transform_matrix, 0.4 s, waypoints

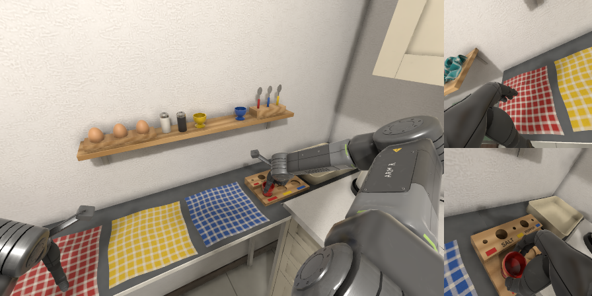R 323 -675 60, 25 3 -97, 13 -99 0, 44, tips 15 16 125, 24 75 126, 6 74 125, -10 43 56, -22 42 51. L 512 -17 135, 0 0 -100, -100 0 0, 96, tips 15 12 123, 21 -106 124, 4 -106 125, -13 -107 122, -28 -104 102. Base. Head -49 30. Camera 51 -72 604, 57 -65 -50, -75 -66 0
right matrix: 0.959 0.128 0.253 0.323 0.124 -0.992 0.032 -0.675 0.255 0.000 -0.967 0.060; gripper: 0.044; thumb: 0.015 0.016 0.125; index: 0.024 0.075 0.126; middle: 0.006 0.074 0.125; ring: -0.010 0.043 0.056; little: -0.022 0.042 0.051
left matrix: 0.001 -1.000 -0.002 0.512 -1.000 -0.001 0.002 -0.017 -0.002 0.002 -1.000 0.135; gripper: 0.096; thumb: 0.015 0.012 0.123; index: 0.021 -0.106 0.124; middle: 0.004 -0.106 0.125; ring: -0.013 -0.107 0.122; little: -0.028 -0.104 0.102
base: 0.000 0.000 0.000
head: -0.851 0.519

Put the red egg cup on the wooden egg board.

right matrix: 0.955 0.127 0.267 0.322 0.124 -0.992 0.028 -0.675 0.268 0.007 -0.963 0.054; gripper: 0.030; thumb: 0.016 0.028 0.123; index: 0.023 0.070 0.125; middle: 0.006 0.068 0.124; ring: -0.010 0.041 0.056; little: -0.021 0.042 0.050
left matrix: 0.001 -1.000 -0.001 0.512 -1.000 -0.001 0.001 -0.017 -0.001 0.001 -1.000 0.136
head: -0.845 0.520
